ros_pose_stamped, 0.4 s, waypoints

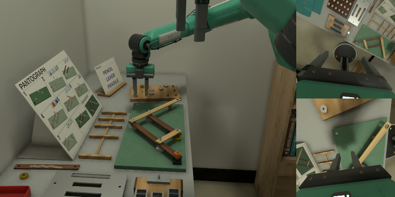R 505 -443 884, 0 0 -100, -95 32 0, 35. L 493 73 1237, 0 0 -100, 0 -100 0, 110. Base. Camera 723 698 1361, -20 -90 -40, -98 21 0
right_pose: {position: {x: 0.5051, y: -0.4433, z: 0.8838}, orientation: {x: 0.582, y: -0.813, z: 0.001, w: 0.001}}
right_gripper: {position: 0.0349}
left_pose: {position: {x: 0.4931, y: 0.0730, z: 1.2371}, orientation: {x: -1.000, y: 0.000, z: 0.001, w: 0.001}}
left_gripper: {position: 0.1100}
base: {forward: 0.0000, left: 0.0000, turn_left: 0.000}

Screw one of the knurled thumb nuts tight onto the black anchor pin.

right_pose: {position: {x: 0.5034, y: -0.5153, z: 0.8838}, orientation: {x: 0.752, y: -0.659, z: 0.001, w: 0.002}}
left_pose: {position: {x: 0.4930, y: 0.0731, z: 1.2371}, orientation: {x: -1.000, y: 0.000, z: 0.001, w: 0.001}}
base: {forward: 0.0001, left: 0.0000, turn_left: 0.000}
